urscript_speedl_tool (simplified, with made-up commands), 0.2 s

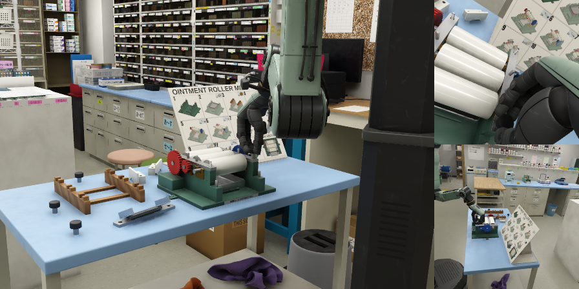R 103 292 1251, 6 99 -15, -42 16 89, 15, tips 16 37 148, 30 69 149, 9 74 150, -14 48 76. Base. Camera 420, 0 22 98, 100 -2 0

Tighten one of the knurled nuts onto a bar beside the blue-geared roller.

speedl(in_tool([0.003, -0.003, 0.004, 0.03, 0.20, 1.25]), a=5)
rq_move(255)
set_thumb([0.006, 0.002, -0.001])
set_index([0.000, 0.000, 0.000])
set_middle([0.000, 0.000, 0.000])
set_ring([0.000, 0.000, -0.012])
set_base([0.000, 0.000, 0.00])
